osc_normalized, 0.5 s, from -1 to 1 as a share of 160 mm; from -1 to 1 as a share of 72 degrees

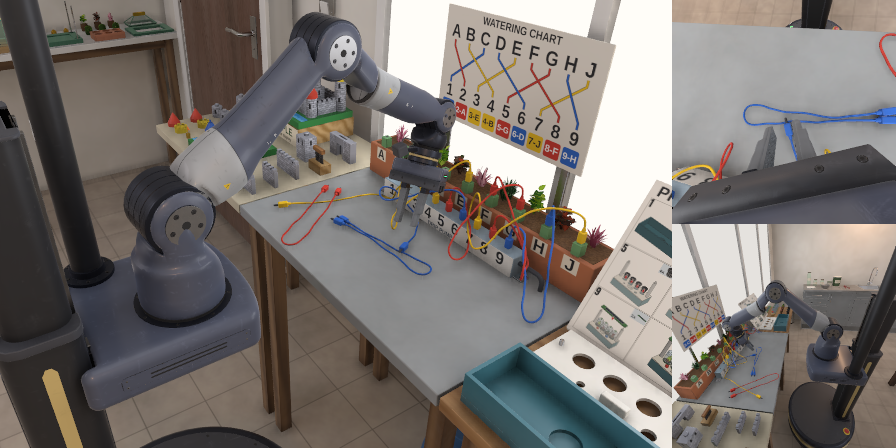R 554 -3 897, -41 -19 -89, -43 90 0, 26. Base. Camera -159 -787 1532, 48 70 -53, 83 -55 1

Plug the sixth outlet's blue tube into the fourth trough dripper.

[0.020, 0.003, -0.129, -0.017, 0.042, -0.044, 0.53, 0.000, 0.000, 0.000]
